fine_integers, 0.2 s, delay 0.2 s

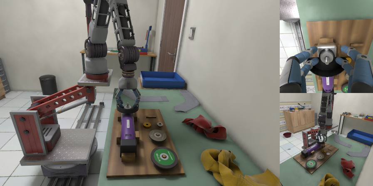R 489 -401 96, 1 -2 -100, 100 -2 1, 62, tips 19 -31 147, 18 47 147, -18 34 147, -18 -31 146. Camera 464 -1089 469, 11 91 -41, 99 -9 6
48886,-40066,9615,22253,21873,-113,6158,1871,-3106,14651,1842,4652,14665,-1842,3426,14658,-1842,-3056,14621

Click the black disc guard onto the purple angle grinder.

48931,-40082,8123,22271,21900,-45,4908,1871,-2563,14554,1842,3366,14621,-1842,2596,14536,-1842,-2318,14483
